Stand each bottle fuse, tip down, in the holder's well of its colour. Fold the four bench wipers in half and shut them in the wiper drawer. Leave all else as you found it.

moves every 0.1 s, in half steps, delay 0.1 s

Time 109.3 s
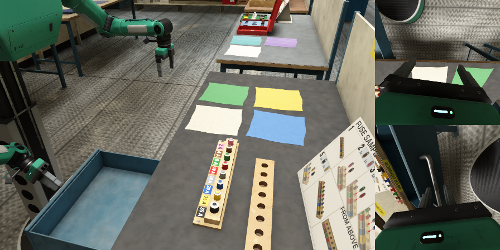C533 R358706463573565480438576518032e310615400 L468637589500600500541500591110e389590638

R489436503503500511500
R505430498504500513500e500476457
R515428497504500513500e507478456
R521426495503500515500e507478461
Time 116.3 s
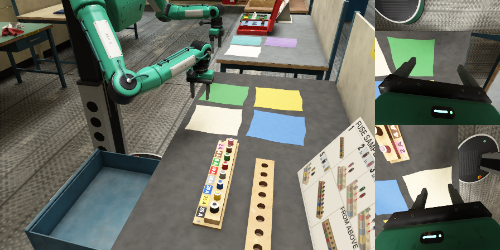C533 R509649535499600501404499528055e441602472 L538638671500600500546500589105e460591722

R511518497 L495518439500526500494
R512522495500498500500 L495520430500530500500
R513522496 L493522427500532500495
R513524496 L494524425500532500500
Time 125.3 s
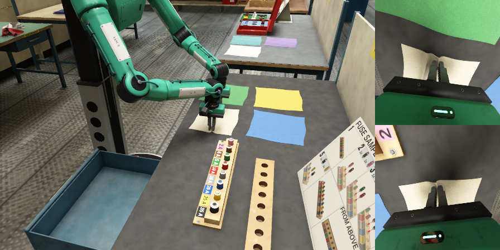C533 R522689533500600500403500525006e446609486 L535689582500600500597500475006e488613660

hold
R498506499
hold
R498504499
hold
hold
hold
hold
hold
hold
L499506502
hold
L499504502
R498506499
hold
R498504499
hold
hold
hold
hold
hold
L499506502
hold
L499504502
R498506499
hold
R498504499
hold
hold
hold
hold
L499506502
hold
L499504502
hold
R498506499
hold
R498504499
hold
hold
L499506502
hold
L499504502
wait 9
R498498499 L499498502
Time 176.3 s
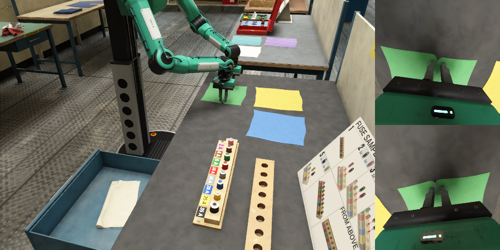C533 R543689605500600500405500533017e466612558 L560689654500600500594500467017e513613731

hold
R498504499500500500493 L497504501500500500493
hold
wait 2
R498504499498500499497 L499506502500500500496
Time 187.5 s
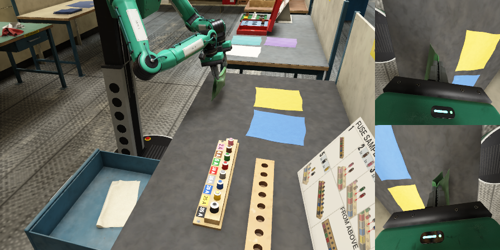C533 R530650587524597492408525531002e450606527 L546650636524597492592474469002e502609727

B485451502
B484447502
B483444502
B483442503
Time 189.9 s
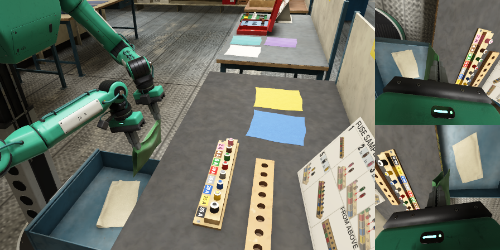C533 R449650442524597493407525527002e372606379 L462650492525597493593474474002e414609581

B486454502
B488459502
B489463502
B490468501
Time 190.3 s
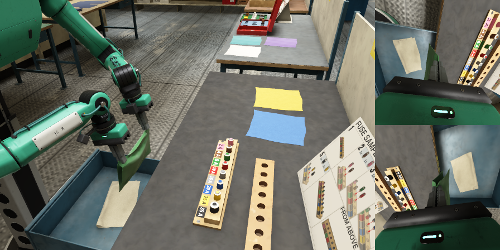C533 R440650426524597493407525526002e364606362 L454650476525597493593474474002e404609565

B491473501
B493477501
B495482501
B497487501
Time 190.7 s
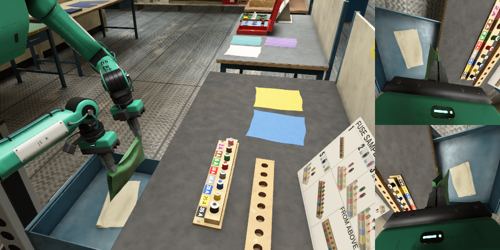C533 R435650417524597493407525526002e360606353 L449650467525597493593474475002e399609556

B498493500
hold
hold
hold
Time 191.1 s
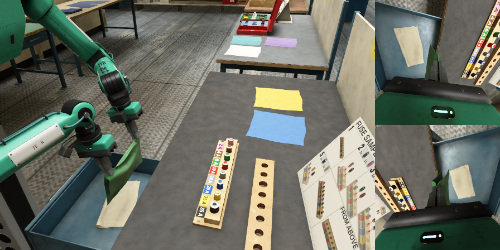C533 R435650415524597493407525526002e359606351 L448650465525597493593474475002e398609554

hold
hold
hold
hold
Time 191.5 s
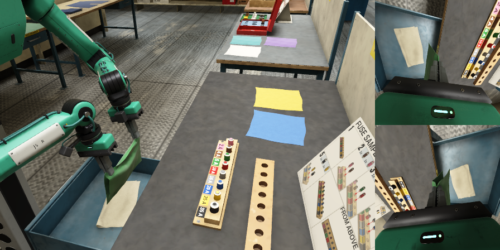C533 R435650416524597493407525526002e359606351 L448650465525597493593474475002e398609554

hold
hold
hold
hold
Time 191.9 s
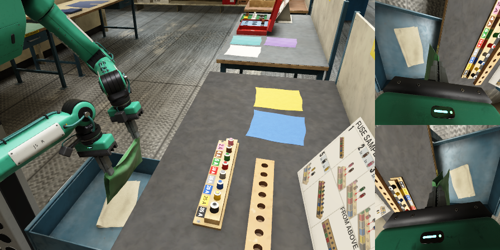C533 R435650416524597493407525526002e359606351 L448650466525597493593474475002e398609554

hold
hold
hold
hold
R499508502498496499500 L496506503500498500500
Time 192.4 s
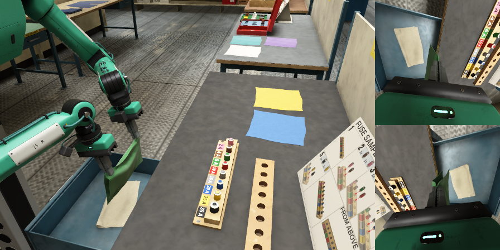C533 R435650416524597493407525526002e359606351 L448650466525597493593474475002e398609554

R498518504499494497500 L493516505500494500500
R500530504499492497500 L489526508501492498500
R500538504500492500500 L486534509501492498500
R501548507500490500500 L486542511498490499500
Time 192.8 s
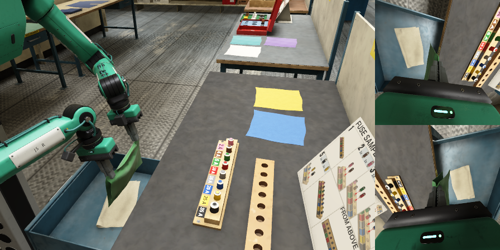C533 R435656416525597494406526521002e358607352 L446655467525597495594474479002e395611555

R502554510500490500500 L483548511498490499500
R502558510500490500500 L483552511500490500500
R502558510501488498500 L482552513500488500500
R502558510501488498500 L483552511500488500500
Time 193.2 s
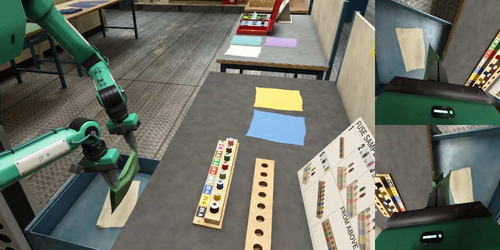C533 R436669418525597496404526513002e357609354 L443667469526597496596474487002e390614555

R502558510500488500500 L480552512500488500500
R502558510500488500500 L481550511500488500500
R501556512500488500500 L483550511500490500500
R502552510500490500500 L484548510500490500500
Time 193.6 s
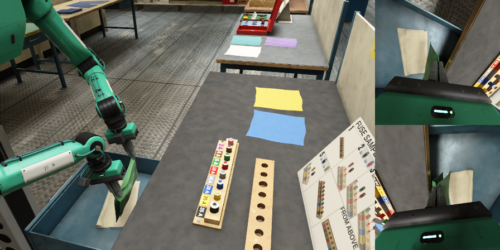C533 R437681420525597499403525505002e357610357 L439678472526597499597474495002e384616555

R503548508499492497500 L485544508501492498500
R502540505501494498500 L488538505501494498500
R499532502500496500500 L492532503498496499500
R496524500 L496524500
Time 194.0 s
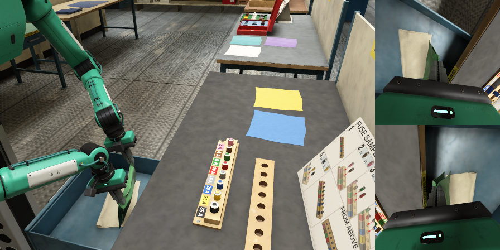C533 R437691421526597500403526500002e358612360 L437687473526596500596474499002e381618554

R489520503500502500500 L497518501500502500500
R483514503500506500500 L495512502500506500500
R478510504500508500500 L494510504500508500500
R477510506500508500500 L493508505500508500500
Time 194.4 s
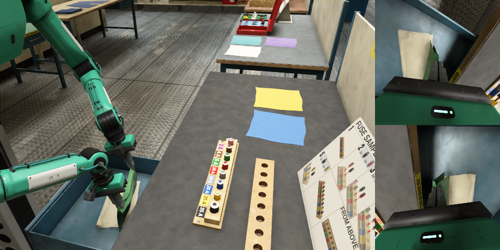C533 R434695422526597499403526504002e355613362 L436691473526597499596474496002e380618554

R477510506500508500500 L491508504500508500500
R482512504498508499500 L491512504500508500500
R485516503 L494518504
R487516503500502500500 L492520503500502500500
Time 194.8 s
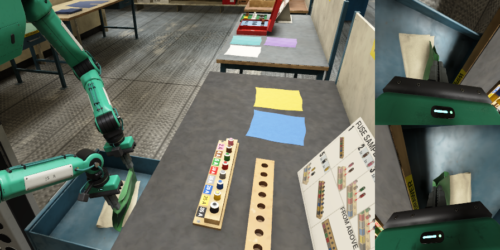C533 R430698423526597497404526508002e353615363 L435694474526597498596474491002e380618555

R487518503 L490520502
R485516503 L487518504
R482514504 L482516504
R479512505 L478514507
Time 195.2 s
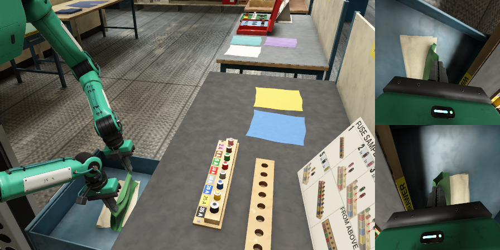C533 R428701424525597497404526509002e351616364 L433698474526597497596474491002e378619555

R479512505 L478512507
R481514506 L479514505
R482514504501500498500 L482516504
R484514505 L482516504499498497500
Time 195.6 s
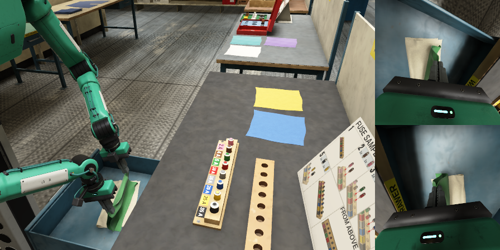C533 R424705425526597497404526509002e348617365 L429701476526597497596474491002e375619556

R484512505499498497500 L481516506
R484512505 L479518505
R485512503 L481518506501498498500
R485514503501498498500 L482516504
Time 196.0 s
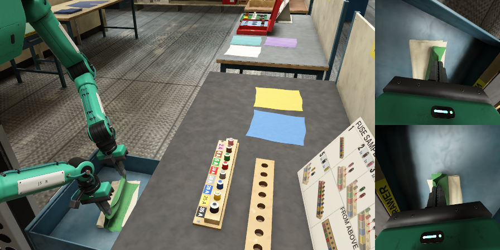C533 R421708426527596497404527508002e346618366 L425705477527596498596473492002e372620556

R484514505 L482516504
R484514505499498497500 L482516504499498497500
R484512505 L481516506
R484512505 L481516506
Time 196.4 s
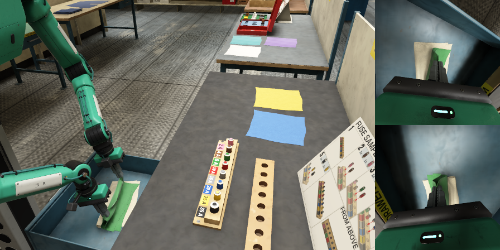C533 R417711426528596498404528507002e344619366 L421709478528596498596471493002e369621556

R484512505500498500500 L482516504
R484514505501498498500 L482516504499498497500
R484514505499498497500 L482516504
R482514504499498497500 L479518505
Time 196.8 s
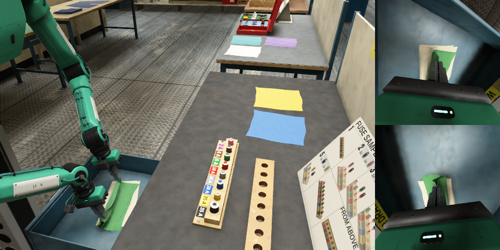C533 R414714427529596498405529506002e342620367 L417713479529596498595470494002e366621556

R484512505 L482516504501498498500
R484512505 L482516504
R484512505501500498500 L482514504
R487510503 L487510504499500497500
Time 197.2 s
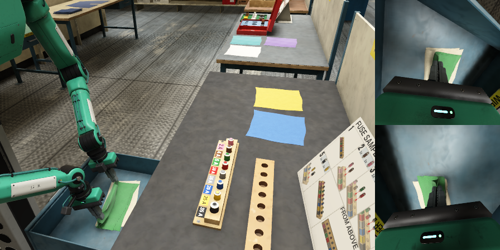C533 R411717428530595498405530505002e340620368 L414717480530595499595470495002e364622556

R493506501 L492506503
R495502502 L495504502
R495502502 L496502503
R497502501499498497500 L497502501
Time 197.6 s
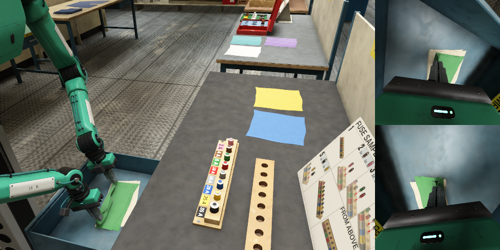C533 R410718429530595498405530505002e339621369 L413718480531595498595469495002e363622556

R498500499 L497500501
R498498499500500500500
hold
hold
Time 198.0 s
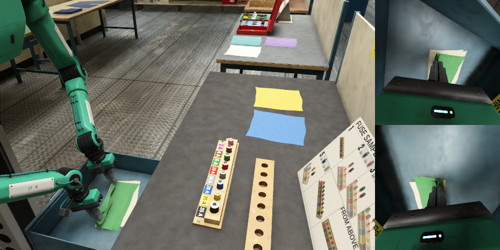C533 R410719429531595498405531505002e339621369 L412718480531595498595469495002e363622556

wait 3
L499498497
R501498498
L500500500
R498498499
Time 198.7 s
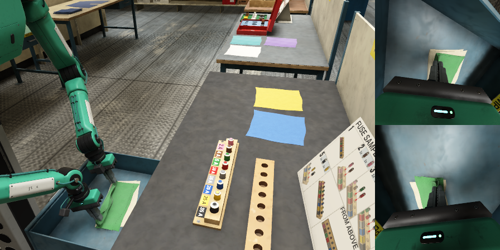C533 R410718428531595498405531505002e339621369 L413718480531595498595469495002e363622556

hold
hold
R496500500 L496498500499500502500
R493500501499500502500 L493500501500500504500
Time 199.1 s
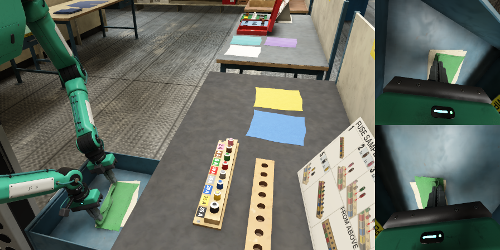C533 R410718428531595498405531505002e339621369 L412718480531595498595469495002e363622556

R487502503499502506500 L492500503501500507500
R485502503500502509500 L490502502501502507500
R483502503502502510500 L488502501500502509500
R483500503502502510500 L486502502502502510500
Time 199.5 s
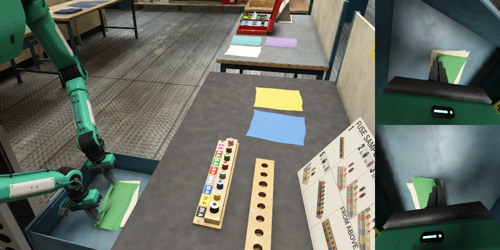C533 R407719429525597498403525506002e339621369 L411719480525597498597475494002e364622556

R483500503500502509500 L487500503502502510500
R483502503500500509500 L488502501500502509500
R486502502501500507500 L490502502500500509500
R490500502502502505500 L493500501
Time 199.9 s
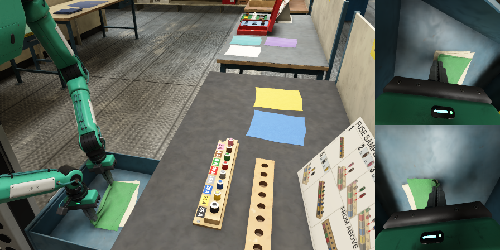C533 R404720429519598498402519507002e339621369 L408719480518598498598482493002e365622556

L496498500501500503500
R497498501499500502500
hold
hold
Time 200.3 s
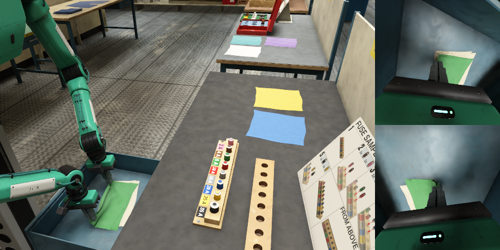C533 R403720430517598498402517508002e340621369 L408719480517599499598483493002e365622556

R498500499500500500510 L499500502500500500511
hold
hold
L498498499
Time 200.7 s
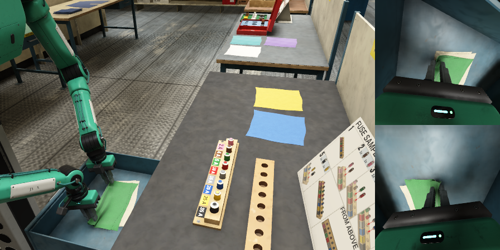C533 R403720429517598498402517508012e340621369 L408720481517599499598483493013e365622556

R500498500500500500512 L498498499500500500511
hold
R500498500500500500508 L500498500500500500508
hold
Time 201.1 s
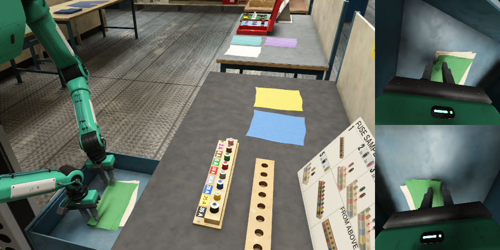C533 R403720429517599498402517508032e340621369 L408719480517599499598483493032e365622556

hold
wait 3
R497498501 L497498501
R497490501 L497488501
R496478500 L495476502
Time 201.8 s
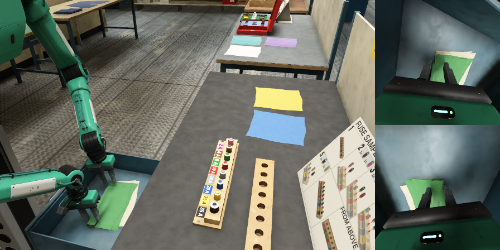C533 R403719429517599498402517508032e340621369 L408719480517599499598483493032e365622556

R496466500 L495466502
R495458502 L496458503500502500503
R500452500502502501500 L502452501499504502500
R505450498500504504504 L508448497500506504504
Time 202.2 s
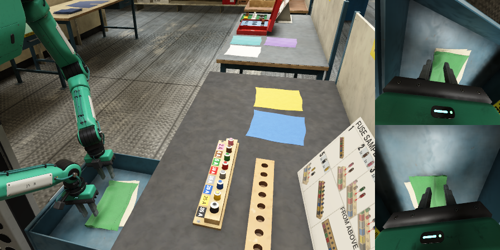C533 R403711429517599499402517509032e338619365 L408710481516599498598483491035e366620561

R513450497501506507500 L513448496502508505500
R515452497501508507507 L516448495503508508503
R519452494501508507500 L519448494503508508500
R517452493501508507500 L521452495501508507500
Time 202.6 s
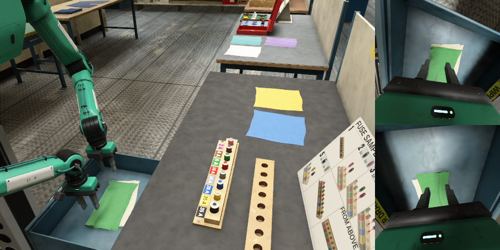C533 R406700429512599499402512514039e341618363 L411699479511599499598489485040e371618562

R520454492501508507500 L526454493502508505500
R523456494500506504500 L529456492500506504500
R528458494501504503500 L534458490501504503500
R531458491501504503500 L536460491501502503500
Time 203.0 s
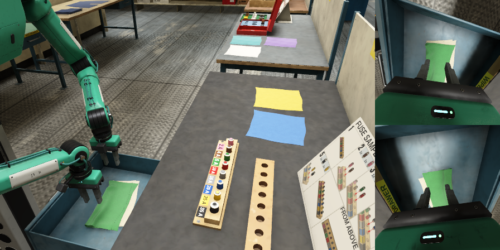C533 R411691427508600499402508518039e345617362 L418690478508600498598492481040e377617562

R531460489500504504500e531488491 L537462490501502503500
R532460490 L537462490501504503500
R532460490501502503500 L537462490501504503500
R531460491501504503500 L537462490501502503500
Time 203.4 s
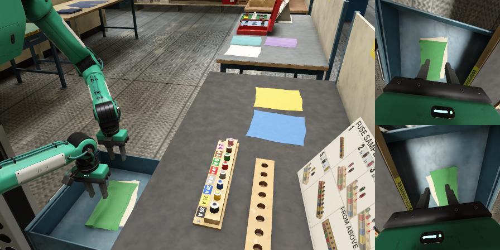C533 R419682425505600499402505521039e351614360 L426682476505600499597495478040e384615560

R531460491501504503500 L537462490501502503500
R531462491501504503500 L537462490501504503500
R532460490 L539462491501504503500
R532460490501502503500 L537462490501504503500
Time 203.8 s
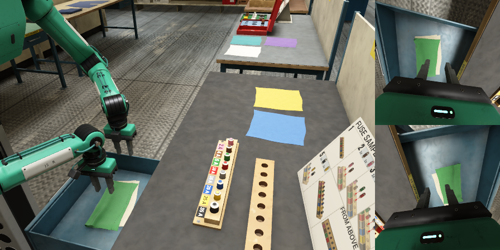C533 R426674423504600499403504523039e356612360 L435674473503600499597497476040e391613556

R532460490500504504500 L536460491
R531462491 L536460491501502503500
R527464491499502502500 L534464490501502503500
R524468492501502503500 L529470492501502503500
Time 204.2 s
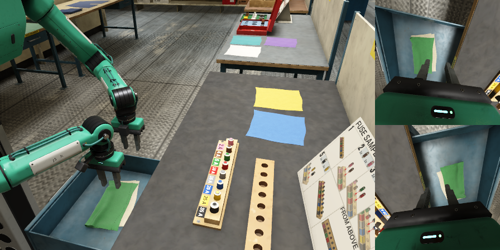C533 R433666421501600499403501525039e362610360 L443666471501600500597499474040e397610553

R519474494 L522476493
R513480496500502500500 L515482497500502500500
R505488498 L508488497500502500500
hold
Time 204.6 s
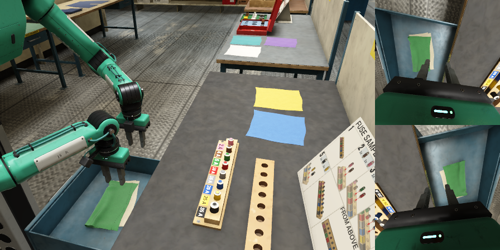C533 R436662420500600500404500527039e365609360 L447662470500600500596500473040e401609551

R499498502
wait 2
B501503499
B503510499
B506520498
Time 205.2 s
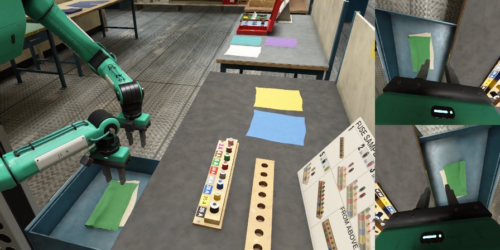C533 R437662420500600500404500527039e366609362 L447662470500600500596500473040e402609552

L501500507 B509529497
B512537496
B514543495
B516550494
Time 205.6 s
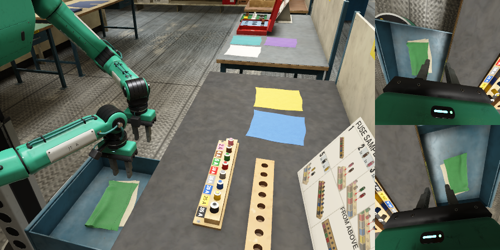C533 R443662432500600500404500528039e372609375 L454662482500600500596500472040e410609566

B518555493
B520560493
B520563493
B521565493
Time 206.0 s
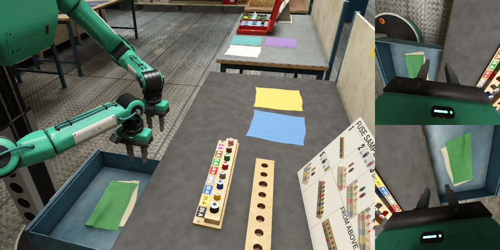C533 R454662451500600500405500530039e383609397 L466662501500600500595500470040e425609587

B522567493
B522567492
B521566492
B521564493
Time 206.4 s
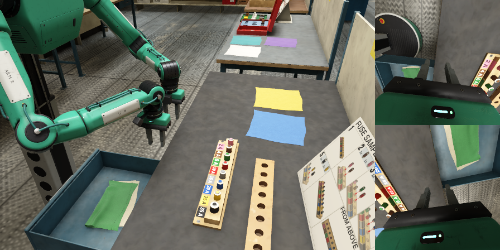C533 R469662475500600500405500532039e395609422 L481662525500600500595500468040e442609611

B520561494
B518556494
B516551494
B514545494
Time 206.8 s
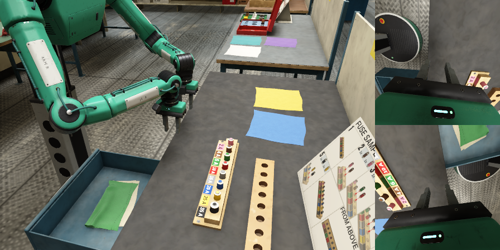C533 R482662496500600499406500534039e407609443 L495662545500600500594500466040e457609631

B512538495
B510530497
B507522498
B504513498
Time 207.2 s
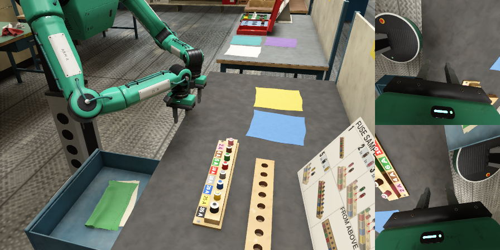C533 R490662508500600499406500535039e413609455 L504662557500600500594500465040e465609642

B502505499
B506504500
B514507499
B524513498
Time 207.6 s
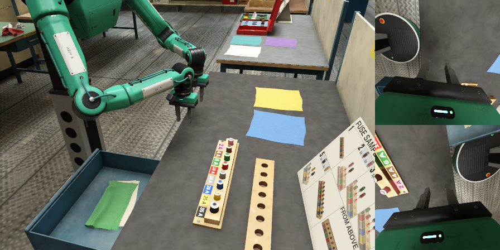C533 R491662509501600500406501535039e417609457 L506661559500600500593500465040e469609644

B534518498
B542523497
B547525496
B551528496
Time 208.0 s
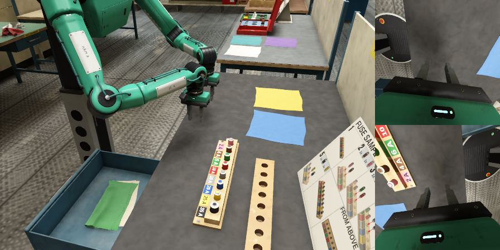C533 R509662513500600500407500536039e435608461 L524662562500600500593500464040e489609647

B555529496
B556530496
B556530496
B554529496
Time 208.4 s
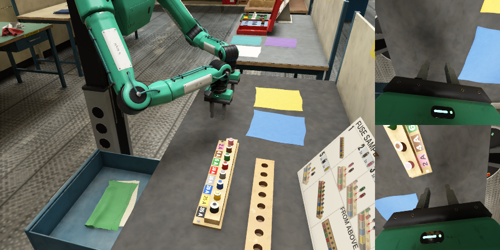C533 R534662517500600500407500537039e459609466 L549662566500600500593500463040e516609652

B550526496
B543523497
B536519498
B528515498
